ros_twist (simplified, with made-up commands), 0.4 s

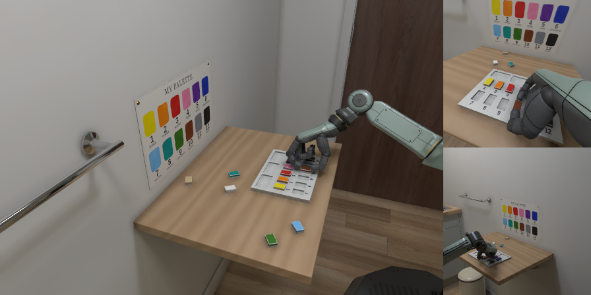R 477 -55 819, 9 46 -88, 98 -21 0, 14, tips 23 32 130, 23 77 131, 8 54 76, -14 51 68. Base. Camera 531 823 1375, 21 -85 -48, -98 -22 -3

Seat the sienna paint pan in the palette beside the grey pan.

twist: {linear: {x: -0.001, y: 0.002, z: -0.007}, angular: {x: 0.00, y: 0.00, z: 0.00}}
gripper: {position: 0.000}
thumb: {thumb_x: 0.000, thumb_y: 0.000, thumb_z: 0.000}
index: {index_x: 0.000, index_y: 0.000, index_z: 0.000}
middle: {middle_x: 0.000, middle_y: 0.000, middle_z: 0.000}
ring: {ring_x: 0.000, ring_y: 0.000, ring_z: 0.000}
cmd_vel: {linear: {x: 0.000, y: 0.000}, angular: {z: 0.000}}
